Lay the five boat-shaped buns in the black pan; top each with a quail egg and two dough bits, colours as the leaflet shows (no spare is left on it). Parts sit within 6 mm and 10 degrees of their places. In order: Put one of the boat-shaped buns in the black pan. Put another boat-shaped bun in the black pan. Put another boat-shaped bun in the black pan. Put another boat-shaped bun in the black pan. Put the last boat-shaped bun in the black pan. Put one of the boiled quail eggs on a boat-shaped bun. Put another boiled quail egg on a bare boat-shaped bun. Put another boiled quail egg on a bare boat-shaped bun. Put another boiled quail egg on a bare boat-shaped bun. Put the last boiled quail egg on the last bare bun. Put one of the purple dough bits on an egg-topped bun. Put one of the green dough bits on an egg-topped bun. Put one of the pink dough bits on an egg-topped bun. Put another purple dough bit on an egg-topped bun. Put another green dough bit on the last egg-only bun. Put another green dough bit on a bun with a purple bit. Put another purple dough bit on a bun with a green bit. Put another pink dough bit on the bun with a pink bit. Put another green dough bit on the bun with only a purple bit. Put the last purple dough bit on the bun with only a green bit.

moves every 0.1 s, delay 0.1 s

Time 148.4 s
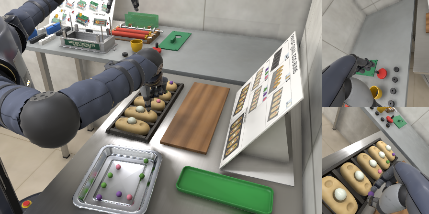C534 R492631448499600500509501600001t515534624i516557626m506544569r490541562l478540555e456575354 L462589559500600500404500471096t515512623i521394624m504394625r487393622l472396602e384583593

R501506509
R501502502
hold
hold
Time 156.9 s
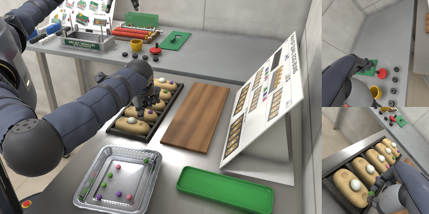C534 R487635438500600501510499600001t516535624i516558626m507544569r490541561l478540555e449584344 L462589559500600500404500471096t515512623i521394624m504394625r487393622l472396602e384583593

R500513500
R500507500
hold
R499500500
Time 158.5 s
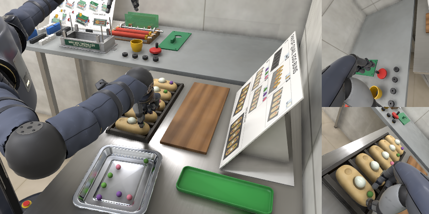C534 R486640438500600500510500600011t515529624i515566626m507543572r490541563l478539558e450585344 L462589559500600500404500471096t515512623i521394624m504394625r487393622l472396602e384583593

R500491499r500500502
R498482495
R493479483500497500500r500499501
R488481470500493500500r500499501
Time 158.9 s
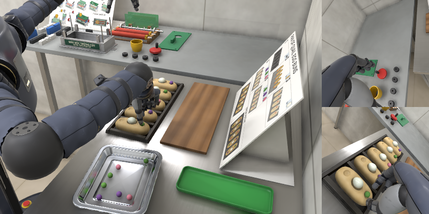C534 R486635436500600500509500600011t515529624i515566626m507543574r490541565l479539560e448585343 L462589559500600500404500471096t515512623i521394624m504394625r487393622l472396602e384583593

R485488461500491500500
R483495455500490500500
R482498454500490500500
R482500454500490501500
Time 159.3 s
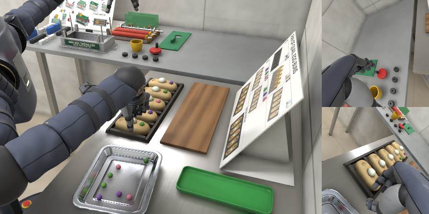C534 R479630419501600501496500600011t515529624i515566626m507543574r490540566l479539560e436590334 L462589559500600500404500471096t515512623i521394624m504394625r487393622l472396602e384583593

R482501454499490501500
R483502455499489501500
R484506458500490501500
R486511463500491501500e475515494
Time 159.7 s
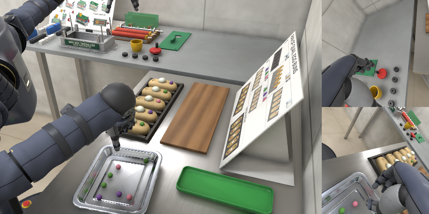C534 R471631399501600501480499598011t515529624i515566626m507543574r490540566l479539560e421597328 L462589559500600500404500471096t515512623i521394624m504394625r487393622l472396602e384583593

R491515476499493500500e485512497
R496517489499495500500
R498511496
R500504499
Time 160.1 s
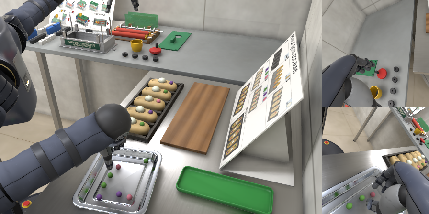C534 R467637390500600501471499596011t515529624i515566626m507543574r490540566l479539560e413602326 L462589559500600500404500471096t515512623i521394624m504394625r487393622l472396602e384583593

hold
hold
R500511499
R500522499499500500500
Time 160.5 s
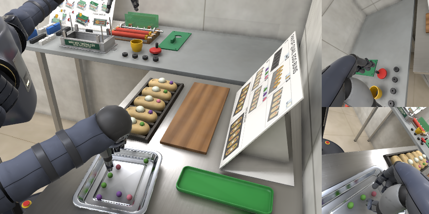C534 R467638390500600501471500596011t515529624i515566626m507543574r490540566l479539560e413602326 L462589559500600500404500471096t515512623i521394624m504394625r487393622l472396602e384583593

R499524500
R500520500
R500511500
hold
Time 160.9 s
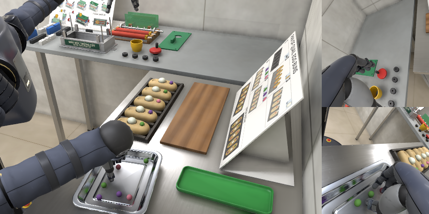C534 R467647390500600500471500596011t515529624i515566626m507543574r490540566l479539560e412602326 L462589559500600500404500471096t515512623i521394624m504394625r487393622l472396602e384583593

hold
Rt500504500i500495500
Ri500494500
Rt500504500i501494500
Rt500504500i501493500
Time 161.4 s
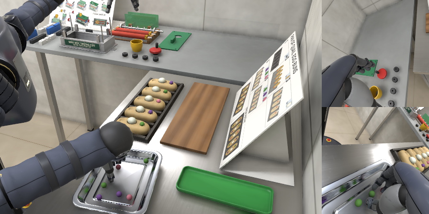C534 R467647390500600500471500596007t515531624i515562626m507543574r490540566l479539560e412602326 L462589559500600500404500471096t515512623i521394624m504394625r487393622l472396602e384583593

Rt500504500i501494500
Rt499500500i500496500
Rt500504499i501495498m500500499r500500499l500500499
Rm500500497r500500497l500500498
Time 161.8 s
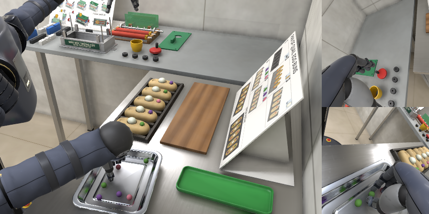C534 R467647390500600500471500596003t515533625i516558627m507543574r490540566l479539560e412602326 L462589559500600500404500471096t515512623i521394624m504394625r487393622l472396602e384583593

R500499500t501508498i501494498l500500497
R500490500m500500497r500500497
R500478502m500500498l500501498
R502468509500501500500t500505499m500501498r499501498
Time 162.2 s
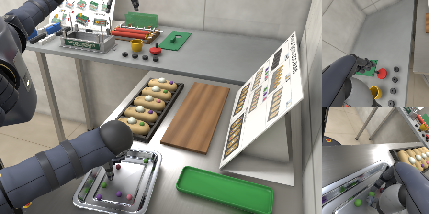C534 R467646390500600500471500596001t515534624i516557626m507543571r491540563l479539557e412602326 L462589559500600500404500471096t515512623i521394624m504394625r487393622l472396602e384583593

R504464519500503500500
R507472533500504501500
R510483544500505501500
R510492550500505500500
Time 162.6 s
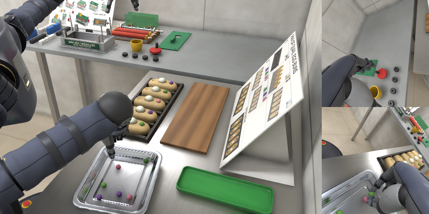C534 R469632398500600500475500597002t515534625i516557626m507544569r490541561l478540556e419598327 L462588559500600500404500471096t515512623i521394624m504394625r487393622l472396602e384583593

R510498551500505500500
R511500551501504500500e537480520
R511501551501504499500e536477523
R511500551501505499500
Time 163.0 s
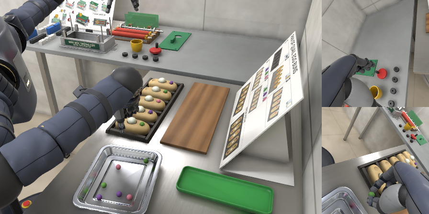C534 R474630420499600499481501598002t515534625i516557626m507544569r490541561l478540556e436589334 L462589559500600500404500471096t515512623i521394624m504394625r487393622l472396602e384583593

R511500551501505499500
R511501551501505499500
R511501551501505500500
R512501551501505500500t501506499l501500499e530482541
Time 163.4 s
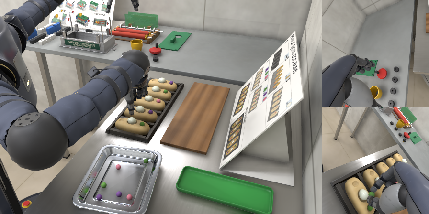C534 R479630443500600499488501599002t515534625i516557626m507544569r490541561l478540556e452581348 L462589559500600500404500471096t515512623i521394624m504394625r487393622l472396602e384583593

R512500552500505499500
R511500552500505499500
R511500551501505499500
R512500550501505499500e518489546
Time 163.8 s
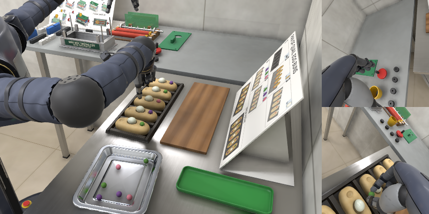C534 R484630466499600499496501600001t515534625i516557626m507544569r490541561l479540555e465574367 L462589559500600500404500471096t515512623i521394624m504394625r487393622l472396602e384583593

R512501551501504499500e515490549
R512500551501504499500e512493549
R512501551500505499500e509496549
R511501549500505499500e507499548
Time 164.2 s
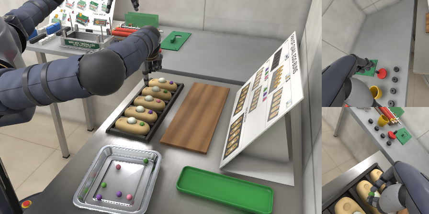C534 R489630488499600500502500600001t515534625i516557626m507544569r490541561l479540555e472570388 L462589559500600500404500471096t515512623i521394624m504394625r487393622l472396602e384583593

R510503544501504499500e504501543
R508506532501503499500
R506509520501503499500
R504506509
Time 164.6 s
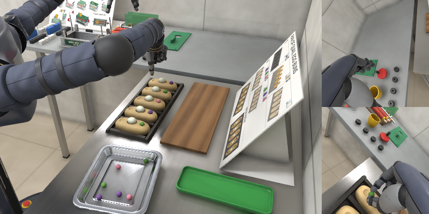C534 R493631507500600500508500600001t515534625i516557626m507544569r490541561l479540555e475570406 L462589559500600500404500471096t515512623i521394624m504394625r487393622l472396602e384583593

R502502502
hold
R500500500500500500500
hold
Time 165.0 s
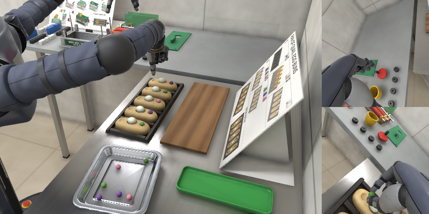C534 R495633509500600500509500600001t515534625i516557626m507544569r490541561l479540555e475571409 L462589559500600500404500471096t515512623i521394624m504394625r487393622l472396602e384583593

R500501500
R500508500
R500515501
R499516502
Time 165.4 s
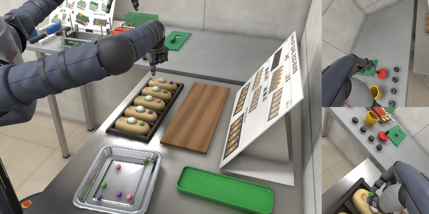C534 R495634509500600500509500600001t515534625i516557626m507544569r490541561l479540555e475572409 L462589559500600500404500471096t515512623i521394624m504394625r487393622l472396602e384583593

R499514501
R500508500
hold
hold
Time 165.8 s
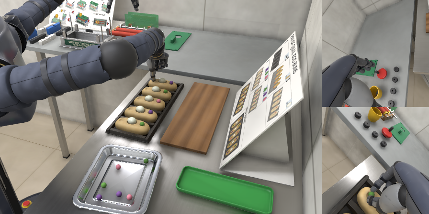C534 R494640510500600500509500600001t515534625i516557626m507544569r490541561l479540555e476575410 L462589559500600500404500471096t515512623i521394624m504394625r487393622l472396602e384583593

hold
R500499500499500500500t501504499i500496499
Rt500501500i500499500
Rt500499500i500501500
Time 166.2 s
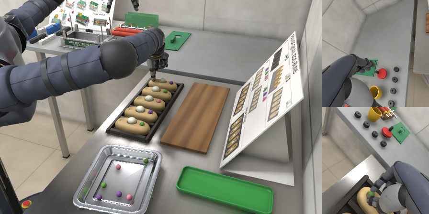C534 R494640510500600499509501600001t516534625i516557626m507544569r490541561l479540555e476575410 L462589559500600500404500471096t515512623i521394624m504394625r487393622l472396602e384583593

Rt500498500i500502500
Rt500497500i500503500
Rt500496500i500504500
Rt500494499i499507499m500500502r500500502l500500502
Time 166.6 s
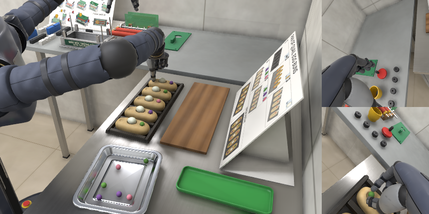C534 R494640510500600499509501600005t515532625i516559626m507544569r490541561l479540555e476575411 L462589559500600500404500471096t515512623i521394624m504394625r487393622l472396602e384583593

Rt500497499
Rr500500503
Rm500500502l500500502
R500499499r500500502
R499490498m499500502r500500502e498493497
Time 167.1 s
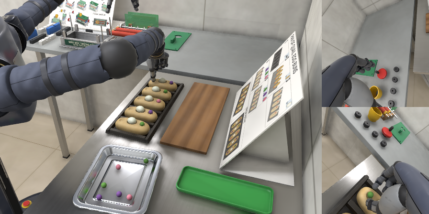C534 R494640510500600499509501600012t515528624i515566625m507544571r490541563l478540557e476575411 L462589559500600500404500471096t515512623i521394624m504394625r487393622l472396602e384583593

R499480494m499500502l500500501e497488492
R498477480500498500500e497488478
R495480465500497500500r500499501l501499501e497491464
R494488454500496500500e496497455
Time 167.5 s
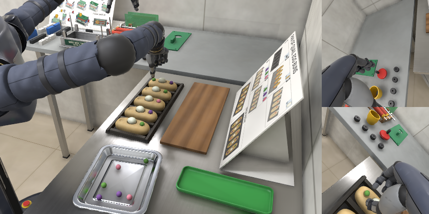C534 R494633506500600499508501600012t515528624i515566625m506544573r490541565l478540559e475571406 L462589559500600500404500471096t515512623i521394624m504394625r487393622l472396602e384582593

R494496449500496501500e494501451
R494499448500496501500e491504450
R493500448500495500500e488507450
R493501448499495500500e486510451
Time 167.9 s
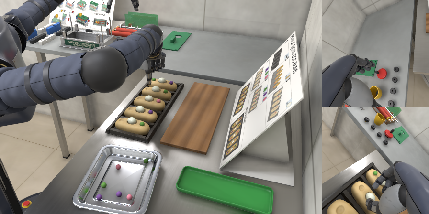C534 R491630485500600500503500600012t515528624i515566625m506544574r490540566l479539560e472570385 L462589559500600500404500471096t515512623i521394624m504394625r487393622l472396602e384583593

R493500447499496501500e483511453
R493500447499496501500e480512455
R493501448499495501500e477513456
R493500448500495501500e474514458
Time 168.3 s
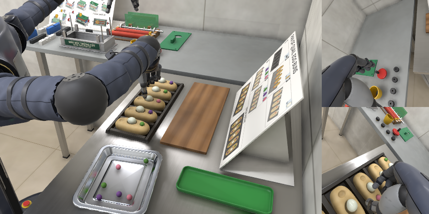C534 R487630462500600500496500600012t515528624i515566625m506544574r490540566l479539560e464575364 L462589559500600500404500471096t515512623i521394624m504394625r487393622l472396602e384583593

R494500448500496500500e472515461
R494500448499496500500e470514464
R493500448499496501500
R493500448499495501500
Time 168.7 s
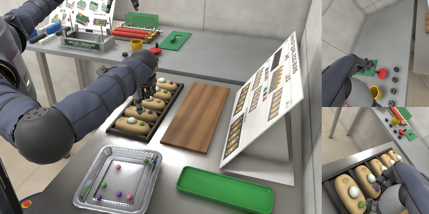C534 R484630439501600500490500599012t515528624i515566625m506544574r490540566l479539560e451581346 L462589559500600500404500471096t515512623i521394624m504394625r487393622l472396602e384583593

R494501447499495500500
R494501447499496501500
R493500447499496501500
R493500448499495500500
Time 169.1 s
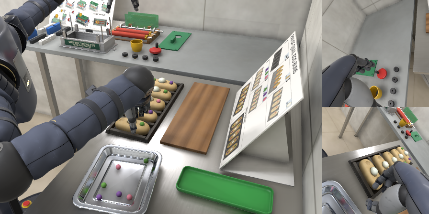C534 R481630416500600500483500599012t515528624i515566625m506544574r490540566l479539560e436590334 L462589559500600500404500471096t515512623i521394624m504394625r487393622l472396602e384583593

R494501448499495500500
R494501448499496501500
R494501448499496501500
R495505451499496501500
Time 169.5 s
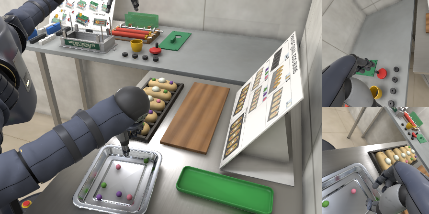C534 R477630393500600500477500597012t515528624i515566625m506544574r490540566l479539560e422596328 L462589559500600500404500471096t515512623i521394624m504394625r487393622l472396602e384583593

R495510456499496501500e481512496
R497515470499497500500
R499517486499498500500
R500512495
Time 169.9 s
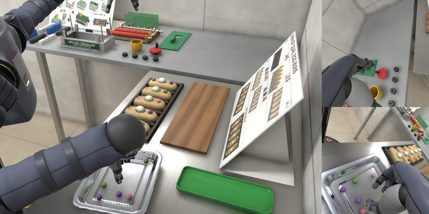C534 R475634376501600500472500596012t515528624i515566625m506544574r490540566l479539560e414601326 L462588559500600500404500471096t515512623i521394624m504394625r487393622l472396602e384583593

R500504499
hold
hold
R500507500501500500500
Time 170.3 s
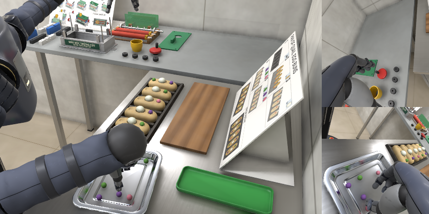C534 R475637374500600499471501596012t515528624i515566625m506544574r490540566l479539560e413601326 L462589559500600500404500471096t515512623i521394624m504394625r487393622l472396602e384583593

R500514500
R500518500
R500518500
R500516500
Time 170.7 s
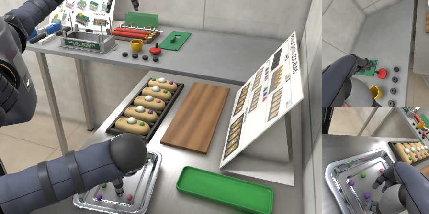C534 R475643374500600500471500596012t515528624i515566625m506544574r490540566l479539560e413602326 L462589559500600500404500471096t515512623i521394624m504394625r487393622l472396602e384583593

R500512500
R500506500
hold
hold
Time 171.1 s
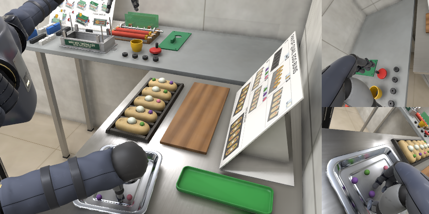C534 R475647374500600500471500596012t515528624i515566625m506544574r490540566l479539560e412602326 L462589559500600500404500471096t515512623i521394624m504394625r487393622l472396602e384583593

Rt499504500i500496500
hold
Rt500504500i500495500
Rt500504500i500495500
Rt500504500i500495500
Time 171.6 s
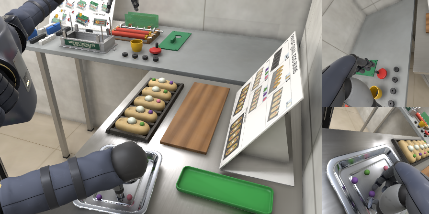C534 R475647374500600500471500596006t515532624i515562625m506544574r490540566l479539560e412602326 L462589559500600500404500471096t515512623i521394624m504394625r487393622l472396602e384583593

Ri501495500m500499501
Rt501500500i500499500
Rt501503499i501496499m500500499r500500499l500500499
R500498500m500500497r500500497l500500498
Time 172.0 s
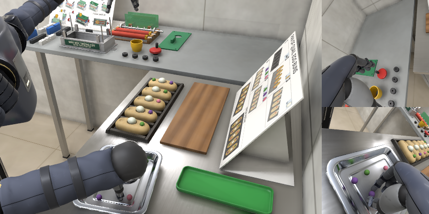C534 R475647374500600500471500596003t515533625i516559626m506543575r490540566l479539560e412602326 L462589559500600500404500471096t515512623i521394624m504394625r487393622l472396602e384583593

R500490500t500506499i500495499l500500497
R500479502m500500497r500500497
R500469509500501500500m500500497r500501498l501501498
R502464518500503500500r500501498
